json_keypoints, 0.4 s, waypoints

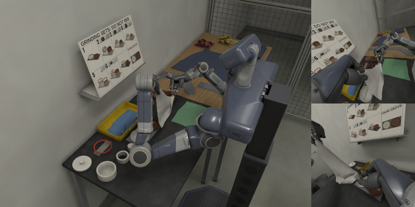R 407 -120 281, -11 81 -57, 95 25 17, 0, tips 15 38 125, 17 53 126, 7 45 63, -10 43 56, -22 41 51. L 398 83 423, -14 -37 -92, -63 75 -21, 0, tips 14 -40 125, 16 -52 126, 7 -45 63, -10 -43 56, -22 -42 51. Base. Camera -92 982 1170, 38 -68 -63, -87 -49 1
{"right": {"points": [420.5, -217.2, 348.9, 397.7, -122.0, 278.8, 416.7, -117.0, 282.3], "thumb": [14.7, 37.8, 125.3], "index": [16.8, 53.0, 126.1], "middle": [6.6, 45.0, 62.9], "ring": [-9.9, 42.6, 55.9], "little": [-21.8, 41.5, 50.9]}, "left": {"points": [414.5, 127.3, 533.4, 391.7, 90.9, 420.9, 404.2, 75.9, 425.0], "thumb": [14.1, -39.9, 125.2], "index": [16.5, -51.8, 125.7], "middle": [6.7, -44.8, 62.7], "ring": [-10.2, -43.3, 55.8], "little": [-21.8, -42.0, 50.7]}, "base": [0.0, 0.0, 0.000]}

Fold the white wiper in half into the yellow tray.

{"right": {"points": [421.5, -217.4, 343.9, 398.4, -120.9, 275.7, 417.5, -116.0, 279.2], "thumb": [15.7, 52.7, 120.8], "index": [18.8, 39.3, 121.2], "middle": [6.6, 45.1, 62.9], "ring": [-10.0, 42.8, 55.6], "little": [-21.5, 41.5, 50.9]}, "left": {"points": [414.7, 126.5, 535.0, 392.4, 90.7, 422.3, 404.7, 75.5, 426.4], "thumb": [15.6, -53.1, 120.9], "index": [18.4, -39.4, 120.9], "middle": [6.7, -44.8, 62.6], "ring": [-10.3, -43.6, 55.6], "little": [-21.2, -41.3, 51.2]}}
